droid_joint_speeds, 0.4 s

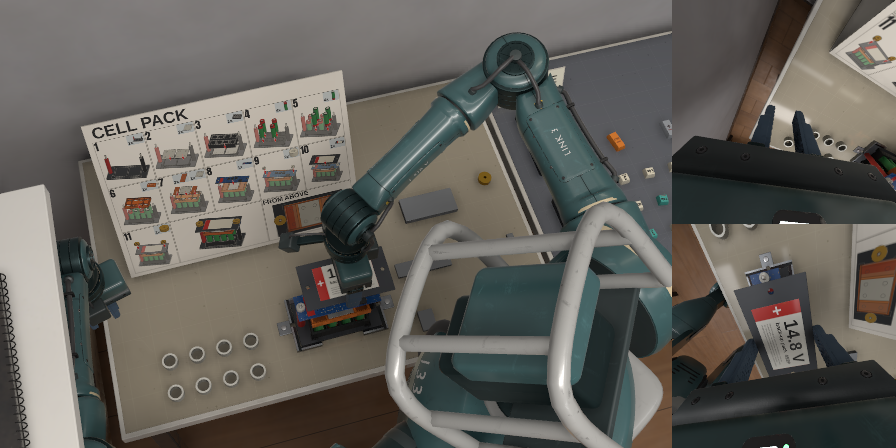R joints 98 24 -109 115 -90 73 27, 357 -49 942, 0 0 -100, 89 -45 0, 77. L joints 78 38 -84 68 82 -85 -162, 568 274 917, 0 0 -100, -20 -98 0, 26. Torso joints 431. Base. Camera 11 309 2144, 32 -31 -90, -67 -74 2

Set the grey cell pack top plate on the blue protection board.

[-0.12, -0.17, -0.05, -0.12, -0.11, -0.05, 0.08, 0.39, 0.00, 0.00, 0.00, 0.00, 0.00, 0.00, 0.00, 0.76, 0.000, 0.000, 0.000, 0.000]
